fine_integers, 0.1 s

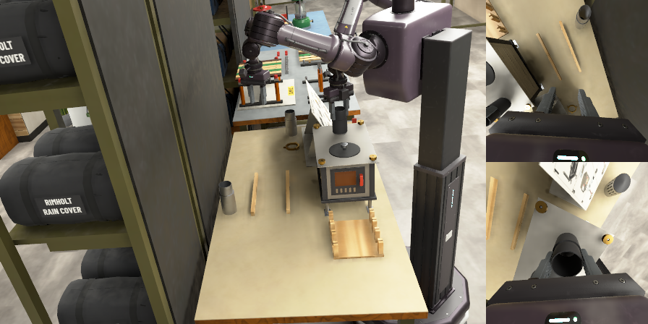R 275 76 297, 0 0 -100, -27 -96 0, 52. L 490 303 394, 0 0 -100, 97 26 -1, 44. Base. Camera -808 1394 1061, 70 -53 -48, -65 -75 -14
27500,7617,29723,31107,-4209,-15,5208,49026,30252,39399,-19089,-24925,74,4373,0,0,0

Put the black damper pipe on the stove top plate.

27488,7650,28469,31145,-4207,-32,4210,49025,30271,39411,-19089,-24919,56,4373,1,-6,-3
